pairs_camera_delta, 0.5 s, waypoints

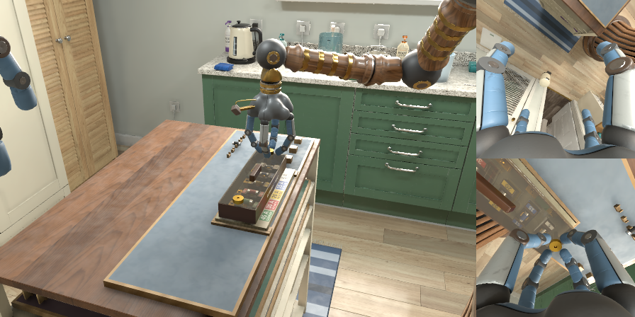R 95 -30 1264, 2 89 46, 33 -44 83, 32, tips 0 -27 179, 26 0 179, 1 25 178, -26 1 179. L -293 -25 387, 2 89 46, 49 -41 77, 195, tips 0 110 179, 110 0 179, 0 -110 179, -110 0 179. Base. Camera 664, -2 -89 -46

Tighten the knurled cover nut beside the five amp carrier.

R: position x=-1 y=-11 z=-5 grip=+14 thumb thumb_x=+0 thumb_y=-9 thumb_z=+0 index index_x=+11 index_y=+0 index_z=+0 middle middle_x=-1 middle_y=+10 middle_z=+0 ring ring_x=-10 ring_y=-1 ring_z=+0 | L: position x=+0 y=+0 z=+0 rotation rx=+0.1 ry=+0.0 rz=+0.0 | base forward=+0 left=+0 turn_left=+0.0
